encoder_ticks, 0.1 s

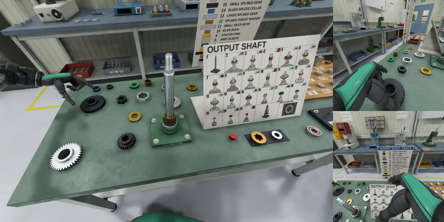R joints 124 69 -61 93 -71 86 -132, 501 -258 461, 0 61 -79, 100 0 0, 96, tips 15 -12 123, 21 106 124, 4 106 125, -13 107 122, -28 104 102. L joints 65 59 -37 48 121 -83 -39, 573 431 75, -17 -60 -78, -89 43 -13, 63, tips 15 6 124, 15 -100 125, 7 -43 74, -10 -40 66, -21 -39 59. Torso joints 156. Base. Camera 191 10 432, 66 9 -75, 11 -99 -3
3463,2830,1352,3108,1243,3024,541,96,15,-12,123,21,106,124,4,106,125,-13,107,122,-28,104,102,2782,2724,1628,2597,3425,1104,1605,63,15,6,124,15,-100,125,7,-43,74,-10,-40,66,-21,-39,59,156,0,0,2048

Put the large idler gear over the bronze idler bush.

3463,2830,1352,3108,1243,3025,541,96,15,-12,123,21,106,124,4,106,125,-13,107,122,-28,104,102,2810,2685,1624,2492,3401,1081,1544,64,15,7,124,15,-101,126,7,-43,74,-10,-40,65,-21,-39,59,156,0,0,2048
